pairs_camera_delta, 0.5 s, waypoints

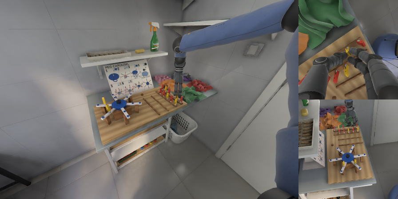R 220 -50 805, 4 85 52, -9 53 -85, 0, tips 0 -13 176, 15 11 178, -15 8 177. Base. Head -10 35. Camera 516, 0 -82 -58

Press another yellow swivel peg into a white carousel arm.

position x=-23 y=-36 z=-43 rotation rx=+0.1 ry=-4.4 rz=-3.0 grip=-1 thumb thumb_x=+0 thumb_y=+18 thumb_z=-9 index index_x=+0 index_y=-19 index_z=-8 middle middle_x=+0 middle_y=-12 middle_z=-5 | base forward=+0 left=+0 turn_left=+0.0 | head pan=+0.1 tilt=+0.1
